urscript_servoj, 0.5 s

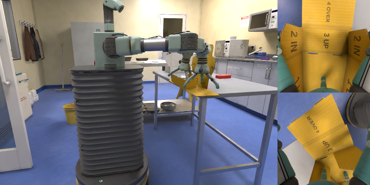R joints 93 27 -98 79 -121 103 82, 580 -175 831, 1 -5 -100, -44 89 -5, 142, tips 0 -109 127, 95 55 129, -94 55 130. L joints 98 12 -112 68 -120 108 50, 590 136 831, 0 31 -95, 86 48 16, 142, tips 0 109 127, 96 -55 128, -94 -56 129. Torso joints 261. Base. Camera 9 -1133 1071, 17 95 -25, 98 -17 -1
servoj([1.6199, 0.4755, -1.7170, 1.3719, -2.1076, 1.8051, 1.4383]) # right
rq_move(0) # right
set_thumb([0.000, -0.109, 0.127]) # right
set_index([0.095, 0.055, 0.129]) # right
set_middle([-0.094, 0.055, 0.130]) # right
servoj([1.7061, 0.2011, -1.9491, 1.1863, -2.0978, 1.8826, 0.8806]) # left
rq_move(0) # left
set_thumb([0.000, 0.109, 0.127]) # left
set_index([0.096, -0.055, 0.128]) # left
set_middle([-0.094, -0.056, 0.129]) # left
set_torso([0.261])
set_base([0.000, 0.000, 0.0000])

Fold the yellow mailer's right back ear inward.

servoj([1.6375, 0.5444, -1.7283, 1.4166, -2.0957, 1.8100, 1.3872]) # right
set_thumb([0.000, -0.110, 0.126]) # right
set_index([0.096, 0.055, 0.128]) # right
set_middle([-0.098, 0.059, 0.125]) # right
servoj([1.6958, 0.1637, -1.9924, 1.1582, -2.1145, 1.9054, 0.8740]) # left
set_thumb([0.000, 0.109, 0.126]) # left
set_index([0.097, -0.056, 0.126]) # left
set_middle([-0.093, -0.054, 0.131]) # left
set_base([0.000, 0.000, -0.0005])
